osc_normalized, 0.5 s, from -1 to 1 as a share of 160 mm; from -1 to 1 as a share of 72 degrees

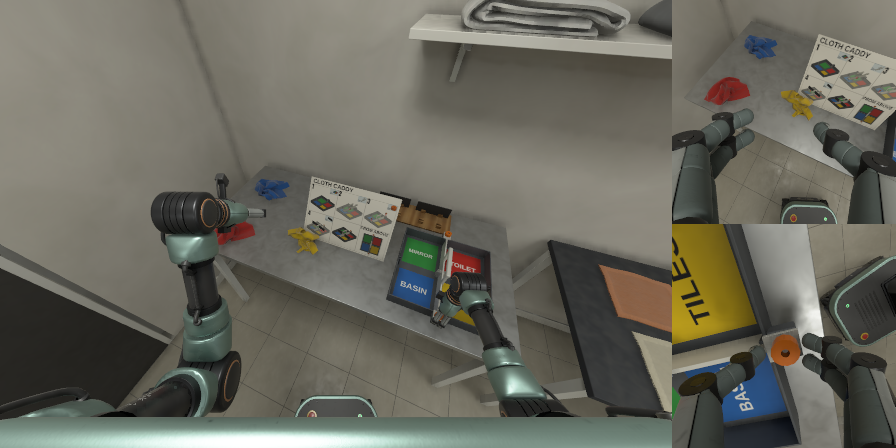R 418 -371 880, 0 0 -100, -83 56 0, 36, tips 0 -27 146, 12 26 147, -12 26 147. L 545 238 1272, 69 0 -72, 0 -100 0, 59, tips 0 39 146, 12 -38 147, -12 -38 147. Base. Head 0 49. Camera 131 -1 1700, 66 0 -75, 0 -100 0

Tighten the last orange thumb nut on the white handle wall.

[0.002, 0.004, 0.000, 0.001, -0.006, 0.161, 0.42, 0.000, 0.000, 0.000, 0.000, 0.000, 0.000, 0.000, 0.000, 0.000, 0.000, 0.000, 0.000, 0.000, 0.000, 0.000, 0.05, 0.000, 0.000, 0.000, 0.000, 0.000, 0.000, 0.000, 0.000, 0.000, 0.000, 0.000, 0.000, 0.000, 0.000]
